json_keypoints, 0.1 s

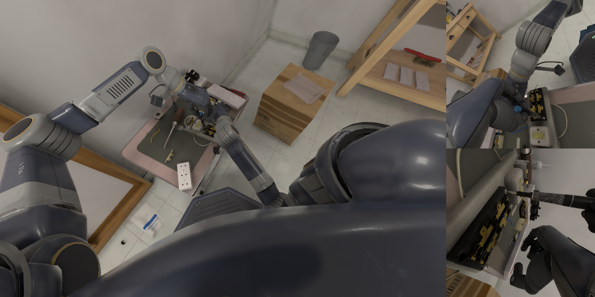R 514 -174 523, 47 -66 -59, 82 58 0, 13, tips 18 27 106, 18 67 108, 7 44 74, -10 40 66, -21 39 59. L 470 -52 613, 2 -1 -100, 37 93 0, 5, tips 13 -37 124, 23 -54 125, 6 -59 126, -10 -43 56, -22 -42 51. Camera 92 -20 1082, 42 -14 -90, -31 -95 0
{"right": {"points": [457.3, -95.2, 593.4, 500.1, -183.9, 522.9, 527.2, -164.8, 523.0], "thumb": [17.6, 27.1, 106.1], "index": [17.9, 66.9, 107.6], "middle": [6.6, 43.8, 73.8], "ring": [-10.2, 40.1, 66.1], "little": [-21.1, 38.9, 59.3]}, "left": {"points": [468.4, -51.2, 733.3, 474.9, -40.8, 613.3, 465.8, -63.7, 613.3], "thumb": [12.5, -36.6, 124.0], "index": [22.9, -53.7, 124.7], "middle": [6.4, -58.9, 125.6], "ring": [-10.3, -43.2, 56.0], "little": [-22.0, -41.8, 50.8]}}

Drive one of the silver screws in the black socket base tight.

{"right": {"points": [457.1, -94.8, 593.8, 499.8, -183.7, 523.4, 527.0, -164.5, 523.5], "thumb": [17.5, 27.2, 106.1], "ring": [-10.2, 40.6, 65.8], "little": [-21.3, 39.3, 59.0]}, "left": {"points": [466.1, -52.4, 733.8, 468.5, -43.5, 613.7, 468.8, -63.5, 613.9], "thumb": [13.5, -51.8, 118.4], "index": [21.7, -48.6, 123.0], "middle": [5.9, -50.1, 121.1], "ring": [-10.7, -42.8, 55.5], "little": [-21.3, -41.0, 51.4]}}
